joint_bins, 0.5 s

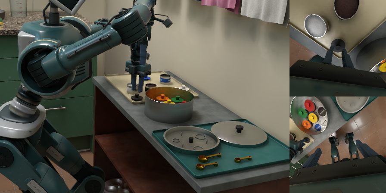R joints 122 14 -87 97 -58 96 -95, 352 8 1038, 0 0 -100, 0 -100 0, 110. L joints 78 75 -81 131 -94 90 -72, 335 285 815, 1 0 -100, 79 -62 1, 27. Torso joints 266. Base. Camera 353 -1499 1441, 1 94 -35, 100 1 6

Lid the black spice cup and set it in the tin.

128 128 128 128 128 128 128 255 116 126 121 125 114 116 128 63 128 128 128 128
